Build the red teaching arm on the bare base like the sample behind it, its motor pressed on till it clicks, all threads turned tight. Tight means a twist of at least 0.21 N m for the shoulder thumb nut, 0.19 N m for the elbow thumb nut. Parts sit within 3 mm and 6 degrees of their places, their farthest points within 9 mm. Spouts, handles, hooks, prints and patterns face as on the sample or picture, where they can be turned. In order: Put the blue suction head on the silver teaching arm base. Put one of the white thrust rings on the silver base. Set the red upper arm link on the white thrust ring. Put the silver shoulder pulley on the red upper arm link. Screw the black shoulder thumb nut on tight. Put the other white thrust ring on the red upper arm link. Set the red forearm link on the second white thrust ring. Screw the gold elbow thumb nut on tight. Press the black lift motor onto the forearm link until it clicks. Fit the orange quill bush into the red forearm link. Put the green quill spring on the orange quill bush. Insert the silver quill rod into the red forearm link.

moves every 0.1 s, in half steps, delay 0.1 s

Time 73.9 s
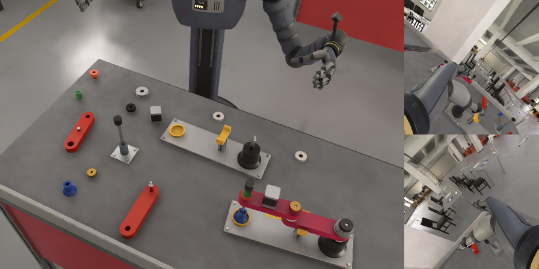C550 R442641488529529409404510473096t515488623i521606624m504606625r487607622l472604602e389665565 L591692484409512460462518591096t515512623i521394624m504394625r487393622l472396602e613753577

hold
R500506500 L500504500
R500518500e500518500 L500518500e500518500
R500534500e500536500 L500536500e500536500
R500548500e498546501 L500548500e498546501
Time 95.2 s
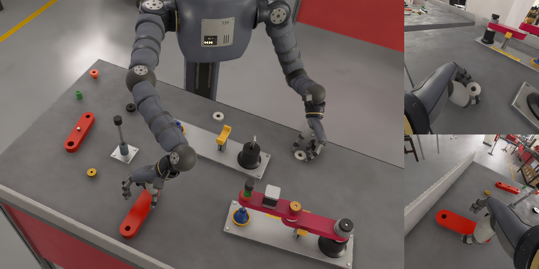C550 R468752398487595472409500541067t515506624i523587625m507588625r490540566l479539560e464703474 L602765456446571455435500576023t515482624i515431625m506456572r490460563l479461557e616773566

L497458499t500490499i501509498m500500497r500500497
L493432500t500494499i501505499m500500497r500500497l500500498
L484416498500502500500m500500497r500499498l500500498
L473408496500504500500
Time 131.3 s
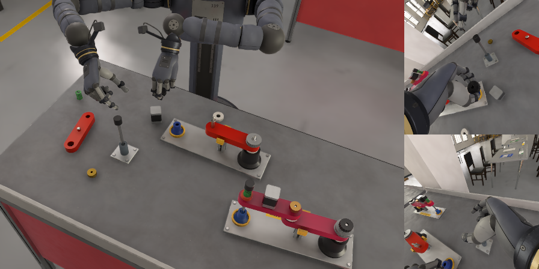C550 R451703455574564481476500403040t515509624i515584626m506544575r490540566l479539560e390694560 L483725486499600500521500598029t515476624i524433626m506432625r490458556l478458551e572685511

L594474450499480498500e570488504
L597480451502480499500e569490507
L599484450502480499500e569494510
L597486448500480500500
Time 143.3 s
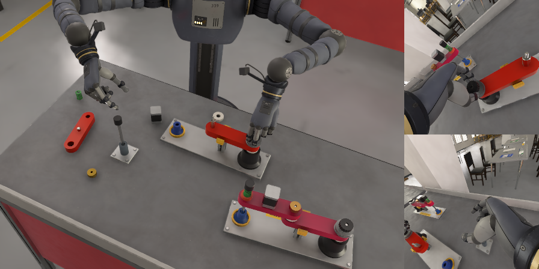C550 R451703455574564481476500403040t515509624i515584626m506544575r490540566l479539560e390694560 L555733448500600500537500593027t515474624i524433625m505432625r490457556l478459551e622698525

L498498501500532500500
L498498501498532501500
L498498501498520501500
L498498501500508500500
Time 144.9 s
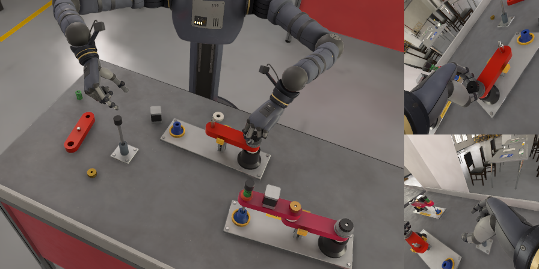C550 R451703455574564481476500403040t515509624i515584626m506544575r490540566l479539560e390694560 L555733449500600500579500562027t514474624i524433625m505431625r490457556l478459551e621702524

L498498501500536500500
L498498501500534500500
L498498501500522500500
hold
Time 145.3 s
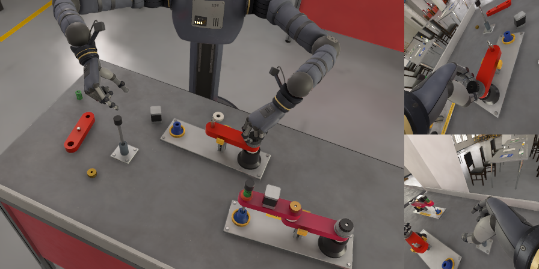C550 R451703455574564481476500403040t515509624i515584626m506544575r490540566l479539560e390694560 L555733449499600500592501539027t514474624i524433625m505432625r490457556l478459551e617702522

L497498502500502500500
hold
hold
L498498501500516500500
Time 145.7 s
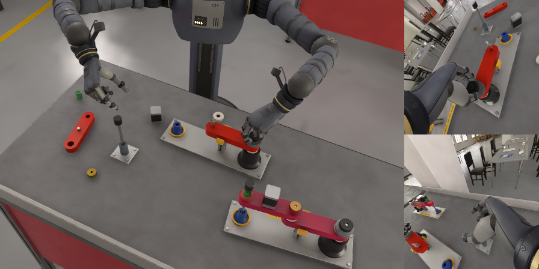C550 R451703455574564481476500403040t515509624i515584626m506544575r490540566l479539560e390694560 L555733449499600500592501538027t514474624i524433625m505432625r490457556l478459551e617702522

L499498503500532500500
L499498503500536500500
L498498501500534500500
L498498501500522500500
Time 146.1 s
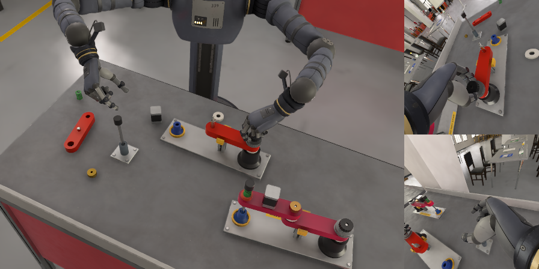C550 R451703455574564481476500403040t515509624i515584626m506544575r490540566l479539560e390694560 L555733449499600500599501514027t514474624i524433625m505432625r490457556l478459551e612703518

hold
hold
L499498503501516497500
L499498503501532497500
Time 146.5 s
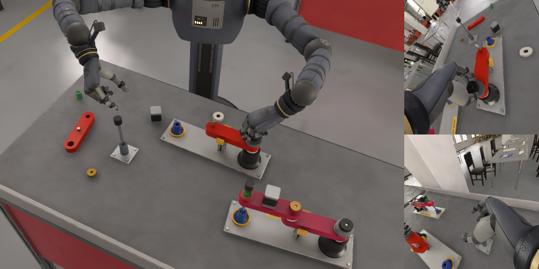C550 R451703455574564481476500403040t515509624i515584626m506544575r490540566l479539560e390694560 L555733449499600500600501509027t514474624i524433625m505431625r490457556l478459551e611702518

L498498501500538500500
L499498503500536500500
L499498503500522500500
hold
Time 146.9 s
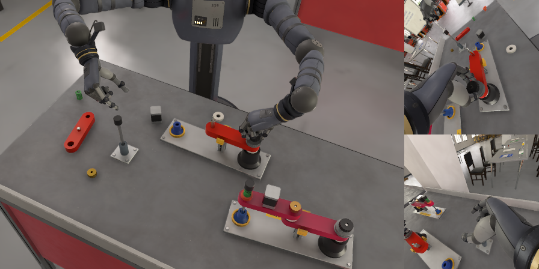C550 R451703455574564481476500403040t515509624i515584626m506544575r490540566l479539560e390694560 L555733449499600500598501483027t513474624i524433625m505431625r490457556l478459551e601701514

hold
L498496501t504470489i497515495m501515494
L496496498t501489498i499505499m501505499
Lt500501500i500499500m500499500
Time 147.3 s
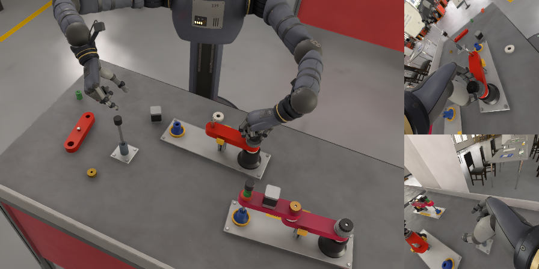C550 R451703455574564481476500403040t515509624i515584626m506544575r490540566l479539560e390694560 L555733449499600500598501482028t514476624i524433625m505431625r490457556l478459551e600700514

L499496498499494498500t499501500i501498500m499498500
L501496497499466498500t499502499i500497500m499497500e543504515
L502498499502438499500t499502499i500496500m499495500
L502500503501426502500t500510499i500488500m500489500r500502504l500500503
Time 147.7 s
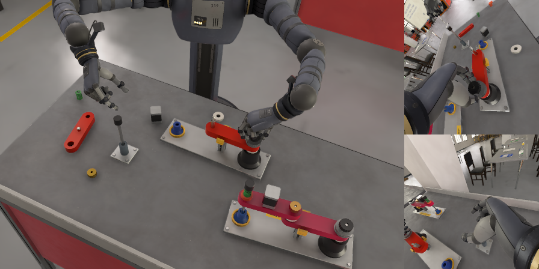C550 R450704455574564481476500403040t515509624i515584626m506544575r490540566l479539560e390694560 L555732448500600500600500499034t513479624i524430625m504429625r490457556l478459551e604701515

L502500503500424500500t501509500i500491500m501492500r500501503l500501503e572498537
L501500502500426500500t502506501m502496500r500502506l501502506
L500500500501426502500t501501501r500500504l500501503
L500500500501424502500t501499500r500500504l500500503
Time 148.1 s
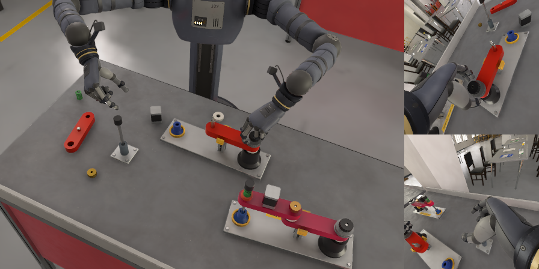C550 R451703456574564481476500403040t515509624i515584626m506544575r490540566l479539560e390694560 L555732448500600500585500553052t514488624i524420625m506420625r490459561l478460556e618701522

L500500500500424500500r500500502l500500502
L500500500500424500500r500500502
L498500501500424500500r500500502
L500498500500424500500l501500501
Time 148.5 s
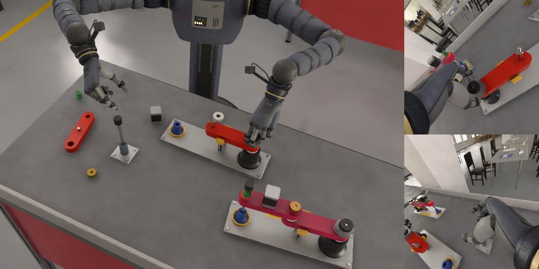C550 R451703456574564481476500403040t515509624i515584626m506544575r490540566l479539560e390694560 L555732448500600500536500593051t515487624i524420625m506420625r490459565l478460558e622697525

L499498498501424502500r500501501e476478485
L499500498501424502500r500501501
L500500500500430500500
L498500501500456500500
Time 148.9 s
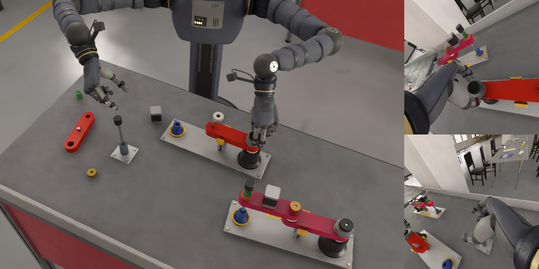C550 R451703455574564481476500403040t515509624i515584626m506544575r490540566l479539560e390694560 L555732448499600500481500598051t515487624i524420625m506420625r490460566l479460559e616693521

hold
hold
L503500501500500500500
hold
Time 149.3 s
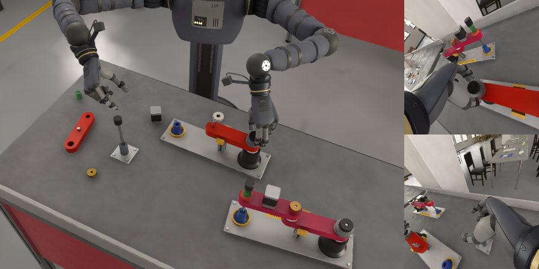C550 R451703455574564481476500403040t515509624i515584626m506544575r490540566l479539560e390694560 L555732448499600500475500597051t515487624i524420625m506420625r490460566l479460559e614693520

L501500497
R500500500 L502498489
L508498480
L523500480
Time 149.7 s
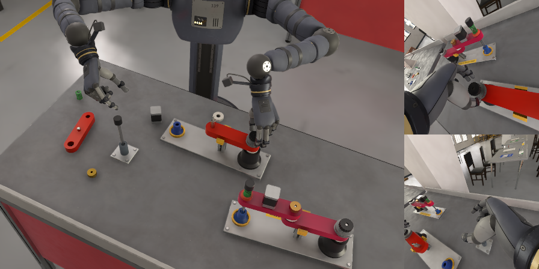C550 R451703455574564481476500403040t515509624i515584626m506544575r490540566l479539560e390694560 L556732447499600500474500597051t515487624i524420625m506420625r490460566l479460559e614693520

L537500480
L537500469t499495500
L524502456t499491500
L495502453t501489501e466492481
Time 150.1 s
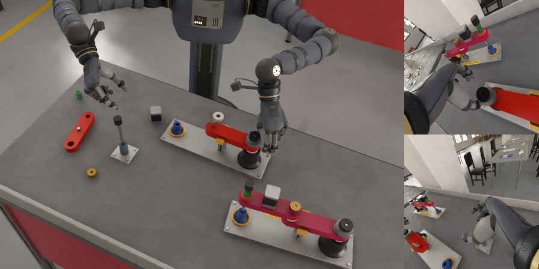C550 R451703456574564481476500403040t515509624i515584626m506544575r490540566l479539560e390694560 L562732441499600500474500597058t512494624i524420625m506420625r490460566l479460559e615694521

L471500459t504489501
L453498483t506492501
L448500508t507497500
L463500531t505502500
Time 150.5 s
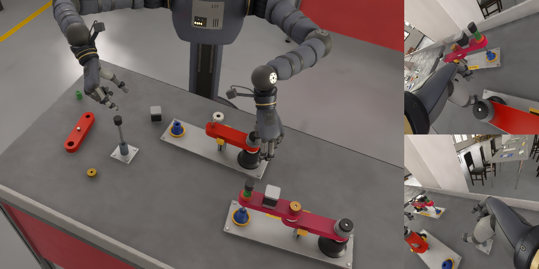C550 R450703455574564481476500403040t515509624i515584626m506544575r490540566l479539560e390694560 L555732435499600500475500597042t515478624i524420625m506420625r490460566l479460559e607693517

L482500545t503505500
L506500546t500508500
L530502538t497510501
L546502520t494510500
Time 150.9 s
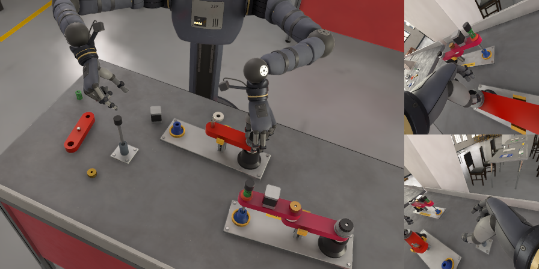C550 R450703455574564481475500403040t515509624i515584626m506544575r490540566l479539560e390694560 L554732444499600499475501597045t525481624i524420625m506420625r490460566l479460559e612693519

L554502498502500499500t490509500
R506498501 L552502473t486508500
L545502456e496496498
R509498499 L524502446t477495501
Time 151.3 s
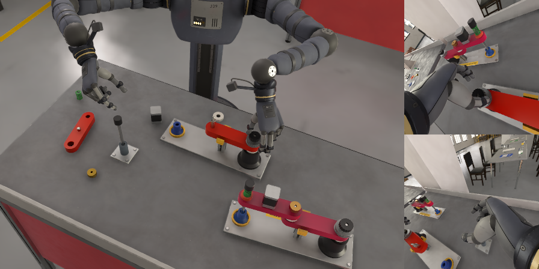C550 R449703456574564481475500403040t515509624i515584626m506544575r490540566l479539560e390694560 L558732441499600500475500597064t536500623i524420625m506420625r490460566l479460559e614694520

R511500498 L504502445t474485502
L481502460t474476501
R504504492 L464504485t477469500
R499502496 L467506526t479473497
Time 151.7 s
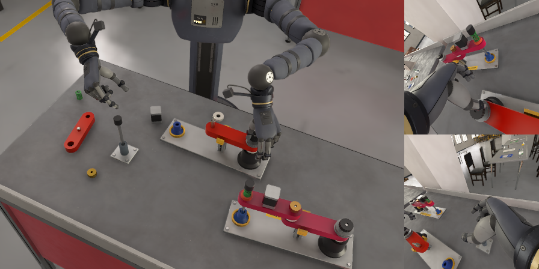C550 R451703456574564481476500403040t515509624i515584626m506544575r490540566l479539560e390693560 L554732434499600500474500596059t520495625i524420625m506420625r490460566l479460559e606693516

L480500561t489487497e524494511
L507496572t497501500
R499496506 L532496567t496513502
L536500541t493518503
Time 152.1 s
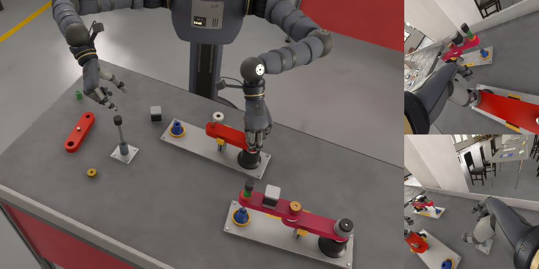C550 R449704455574564481476500403040t515509624i515584626m506544575r490540566l479539560e390694560 L551732447499600499475501597037t516473622i524420625m506420625r490460566l479460559e612693519

R510496501 L527502516t492516501
Lt502508501
Lt506502501
Lt506499501
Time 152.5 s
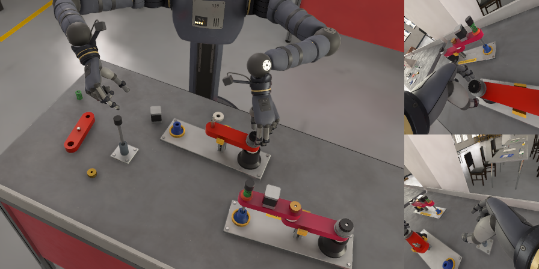C550 R451703455574564481476500403040t515509624i515584626m506544575r490540566l479539560e390694560 L555732449499600500474500597052t511488624i524420625m506420625r490460566l479460559e615693521

R498500501 L500498500
L504498492
L507500481
R500500500 L515502476
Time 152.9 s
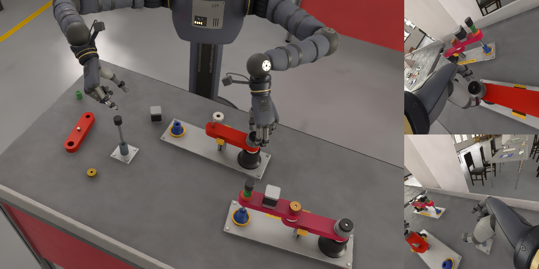C550 R451703455574564481476500403040t515509624i515584626m506544575r490540566l479539560e390694560 L556732447499600500474500597051t514486625i524420625m506420625r490460566l479460559e614693520

L531500482
L540500476
L536502460t497494499
L514502448t497488499
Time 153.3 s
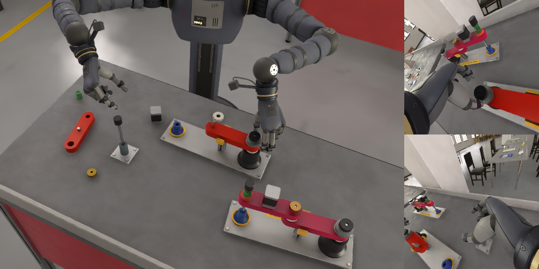C550 R451703456574564481476500403040t515509624i515584626m506544575r490540566l479539560e390694560 L561732442499600500475499597065t516501624i524420625m506420625r490460566l479460559e614694520

L490500442t498481500
L470500450t501474500e451488477
L451500470t510467500
L443504504t519470500
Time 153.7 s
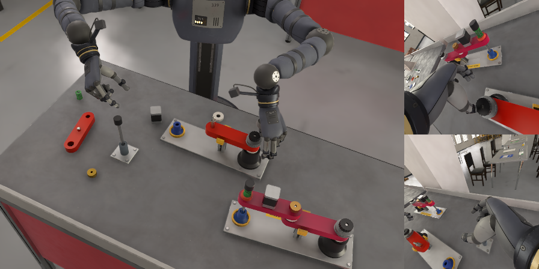C550 R452703456574565481476500403040t515509624i515584626m506544575r490540566l479539560e390694560 L558732435500600501475500597053t496488622i524420625m506420625r490460566l479460559e607692517

R492502498 L450500540t523481499
L485498558t510499500
L525496548t500511502
R510498501 L548500526t497514503
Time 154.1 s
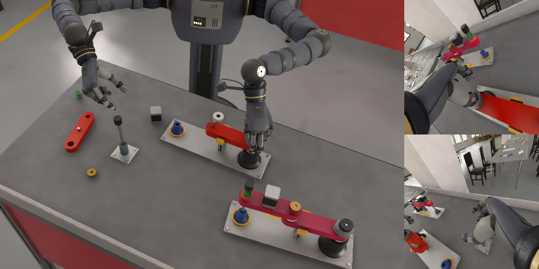C550 R450703456574564481475500403040t515509624i515584626m506544575r490540566l479539560e389694560 L552732444499600499475501597037t523473622i524420625m506420625r490460566l479460559e611693518

L555504504t491515502
R504500499 L555504485t485517502
L553504468t477515502
R513494501 L540506455t471510501
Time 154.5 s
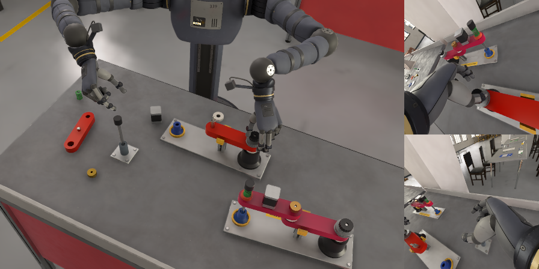C550 R449704455575564481475500403040t515509624i515584626m506544575r490540566l479539560e389694560 L557731441498600499475500597052t538487623i524420625m506420625r490460566l479460559e614693520

L518508447t466502500e468496485
L493510459t464491500
L469508482t466482500
R503502498 L464512511t472477498
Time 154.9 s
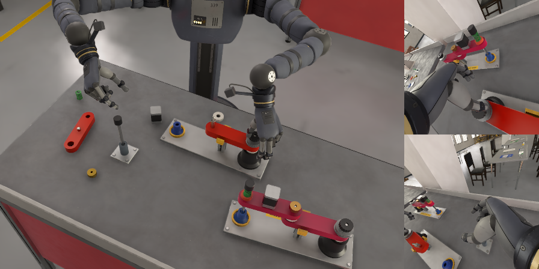C550 R451703456574564481476500403040t515509624i515584626m506544575r490540566l479539560e390694560 L553731435498600500473499596069t517505624i524420625m506420625r490460566l479460559e605692516

R501502497 L477510541t480475497
L503508560t489477497
R499498503 L530504564t493486497
L540504550t492497499e550498525
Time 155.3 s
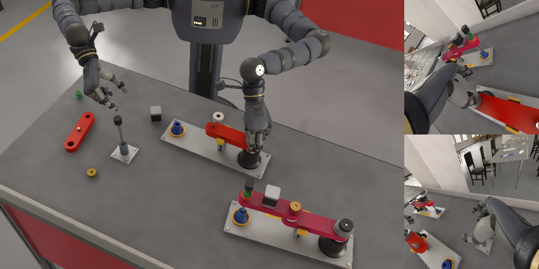C550 R450704455574564481476500403040t515509624i515584626m506544575r490540566l479539560e390694560 L550731445499600499474501597035t514470621i524420625m506420625r490460566l479460559e610693518

L535504527t487508500
R510496501 L525506510t488510501
Lt499509501
Lt510508502
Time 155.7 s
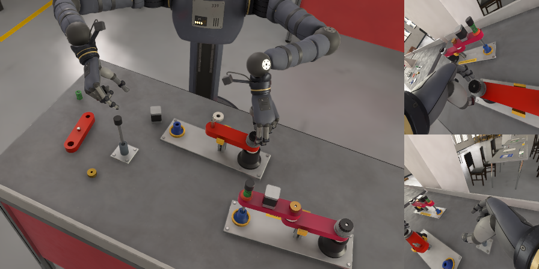C550 R452703455574564481476500403040t515509624i515584626m506544575r490540566l479539560e390694560 L556732449499600500474500597045t503481622i524420625m506420625r490460566l479460559e615693521

R494500502 L493500500t512506502
Lt509495501i500504500m500504500
L500500500t504495501i500505500m500505500
L502502499t501495500i500505500m500505500
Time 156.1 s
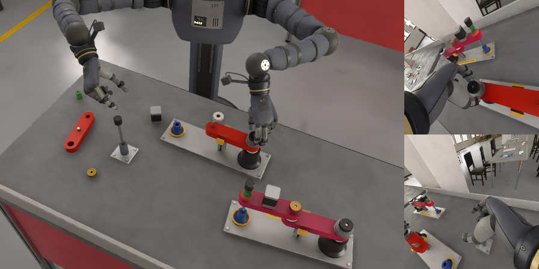C550 R451703456574564481476500403040t515509624i515584626m506544575r490540566l479539560e390694560 L555732449499600500474500597042t514481624i524423625m506424625r490460566l479460559e614693520

R502502499 Lt501496500i500505500m500505500
Lt500496500i500505500m500505500
Li500505500m500505500
Lt500496500i500505500m501500500
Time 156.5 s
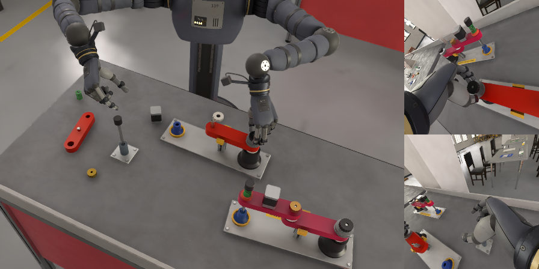C550 R451703455574564481476500403040t515509624i515584626m506544575r490540566l479539560e390694560 L555732448499600500475500597032t515477624i524430626m506429626r490460566l479460559e614693520

Lt500496500i500501500m500499500
Lt501494499i499504499m500504499
Lt502479494i498511497m499512496r500500497l500500498
Lt503471489i498516495m499516494
Lt502473490r500500497l501500497
L501500502500502500500t502472490i498516496m500515495r500500497
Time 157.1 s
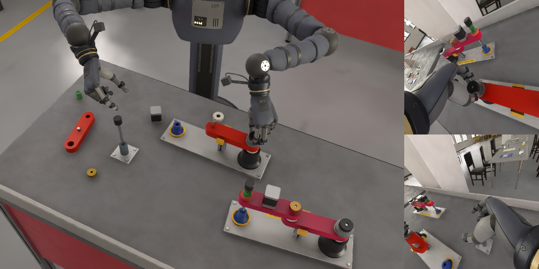C550 R451703455574564481476500403040t515509624i515584626m506544575r490540566l479539560e390694560 L554732448499600500475500597028t515474624i524431625m506430625r490460563l479460557e614693520

L500500500500516500500r500500497l501500498
L500500500500530500500r500500497l500500498
L498500501500536500500t502468487i498518494m500516494r500500497l500500498
L497500502500538500500t500464485i497520493m500517493l500500498
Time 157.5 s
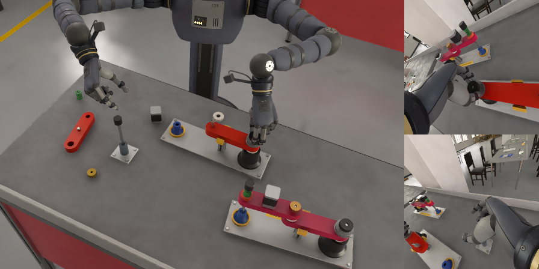C550 R451703455574564481476500403040t515509624i515584626m506544575r490540566l479539560e390694560 L555732448500600500492500600027t519474624i524431625m506431625r490460560l479460554e617694522

L497500502500540500500t499461482i497522492m500519492r500499497l500499498
L495500503500540500500t496462483m500518493l500499498
L495500503500540500500t494462483e518502512
L493498504500540500500t491462483i498523492r499499499l500499499
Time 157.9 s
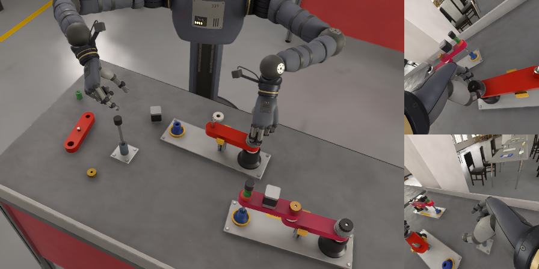C550 R451703455574564481476500403040t515509624i515584626m506544575r490540566l479539560e390694560 L555732448500600500520500598025t526472624i523431625m505434624r491459557l479459552e621695525

L492498505501542502500t488463483
L489498505499540503500t486463482m501515493r499498499
L489498505498526501500
Lt483463483m502514494
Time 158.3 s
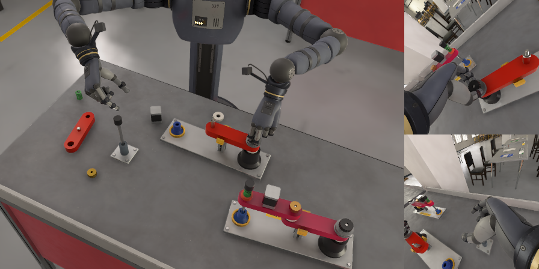C550 R451703455574564481476500403040t515509624i515584626m506544575r490540566l479539560e390694560 L556732448500600499541501591023t529471623i523430625m504435624r490458556l478458551e623697526

L487498506
hold
L487498506501510502500
L487498506501522502500
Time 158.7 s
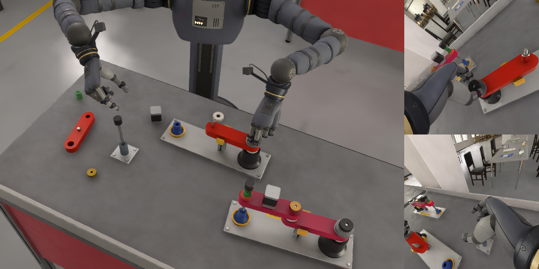C550 R451703455574564481476500403040t515509624i515584626m506544575r490540566l479539560e390694560 L556732448500600499541501591023t528472623i523431625m504435624r490457556l478458551e623697526

L488498508500536500500
L487498509500544500500
L485498510500542500500
L483498511500530500500
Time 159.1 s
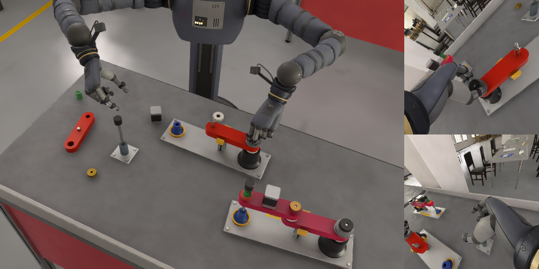C550 R451703455574564481476500403040t515509624i515584626m506544575r490540566l479539560e390694560 L556732447500600499561501579021t533470623i523430625m504438624r490457556l478458551e623699526

hold
Li498521493
L494498506503506501500
Li498519494m502516493
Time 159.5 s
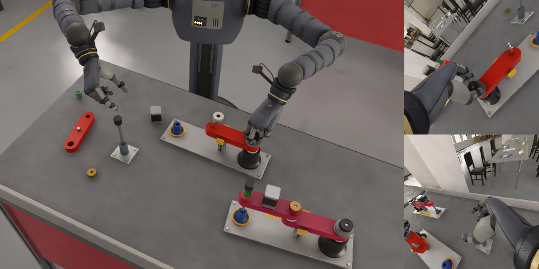C550 R451703455574564481475500403040t515509624i515584626m506544575r490540566l479539560e390694560 L555732448499600499566501576021t529470623i524433625m505433625r490457556l478458551e623699525

hold
Lt488472489i499515496m501513495
L494498506t494491498i500505499m500505499
L496496505t500501500i499499500m499500500
Lt499502500i499498500m500498500
Lt499503500i499497500m501496500
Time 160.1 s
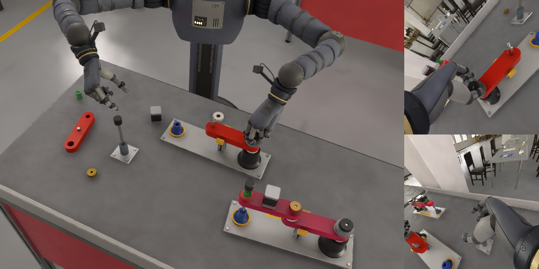C550 R451703455574564481476500403040t515509624i515584626m506544575r490540566l479539560e390694560 L555732448499600499566501575024t531471623i524431626m504433625r490457556l478458551e623699525

Lt499504500i500496500m501496500
Lt493514501i500489500m501488500r500500503l500501501
Lt490515501i500489500m501486500r500501504l501502505
Lt489512501m501492500r500502507l500501504
